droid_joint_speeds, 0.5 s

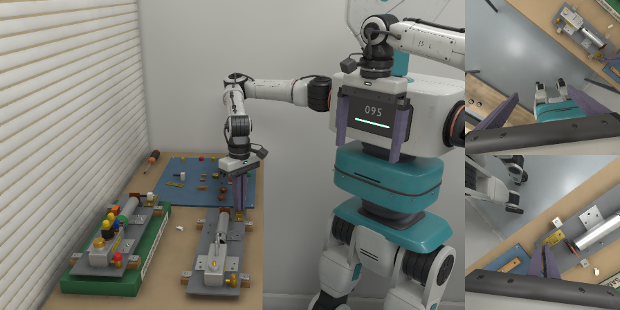R joints 83 75 -95 129 81 -82 -37, 338 -306 35, 0 0 -100, 100 3 0, 6. L joints 127 29 -83 113 130 -99 89, 291 78 323, 0 0 -100, 0 -100 0, 128. Torso joints 396. Base. Camera 1098 562 664, -60 -71 -37, -76 65 0

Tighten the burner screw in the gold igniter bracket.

[0.08, 0.02, -0.09, -0.03, 0.02, 0.02, -0.48, 0.88, 0.00, 0.00, 0.00, 0.00, 0.00, 0.00, 0.00, 0.00, 0.002, 0.000, 0.000, 0.000]
